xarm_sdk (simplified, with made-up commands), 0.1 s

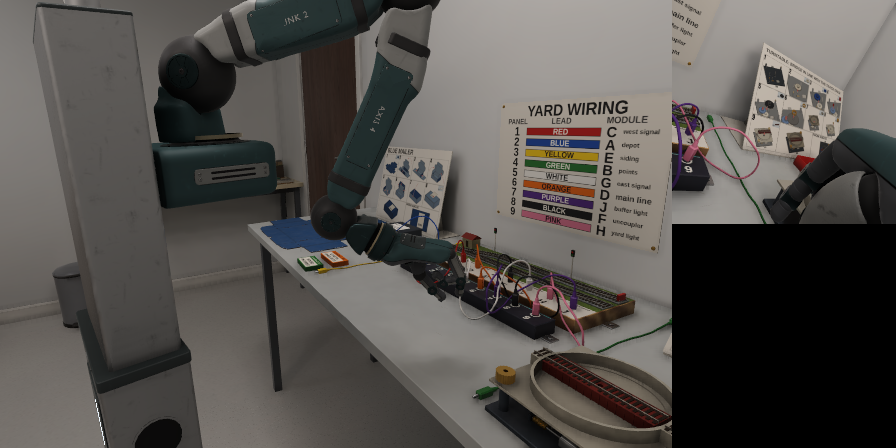R 364 -248 123, 43 -14 -89, 49 -79 36, 6, tips 15 32 125, 15 62 126, 6 44 74. Base. Camera -174 -684 417, 56 79 -24, 81 -59 -4
arm.set_servo_cartesian([364.1, -247.9, 123.0, 158.0, -15.4, 38.1])
arm.set_gripper_position(55)
arm.move_thumb(14.6, 31.8, 124.5)
arm.move_index(15.3, 62.3, 125.7)
arm.move_middle(6.2, 43.7, 73.7)
base.move(0.0, 0.0, 0.0)

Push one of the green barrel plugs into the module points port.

arm.set_servo_cartesian([342.7, -267.8, 109.6, 161.7, -25.8, 25.3])
arm.set_gripper_position(59)
arm.move_thumb(15.2, 32.4, 124.5)
arm.move_index(15.2, 62.2, 125.7)
arm.move_middle(6.2, 43.9, 74.3)
